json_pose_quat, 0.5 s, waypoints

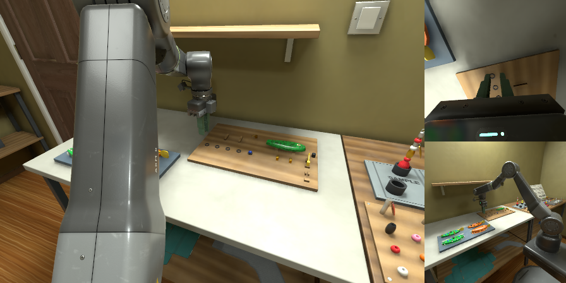R 657 165 67, 0 0 -100, 99 -16 0, 20. Base. Camera 67 -121 421, 78 34 -53, 38 -93 -3
{"arm": {"position": [0.657, 0.165, 0.067], "rotation": [0.002, -0.763, -0.647, -0.001], "gripper": 0.020}, "base": [0.000, 0.000, 0.000]}

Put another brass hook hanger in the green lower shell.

{"arm": {"position": [0.742, 0.014, 0.059], "rotation": [0.000, -0.809, -0.588, -0.001]}}
